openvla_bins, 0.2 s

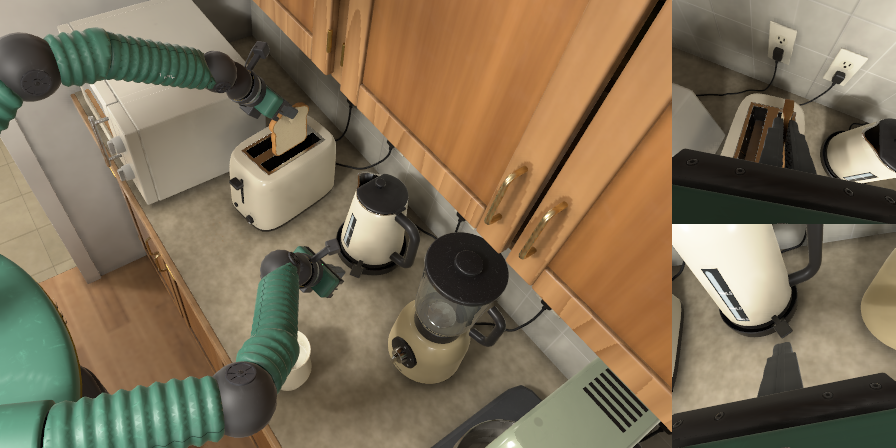R 4 110 1212, 40 11 91, 69 62 -38, 0. L -105 -254 1209, 42 8 90, 69 61 -38, 6. Camera 2091, 8 -59 -81

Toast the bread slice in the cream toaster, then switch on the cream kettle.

128 128 128 128 128 128 1 133 128 133 128 128 128 17
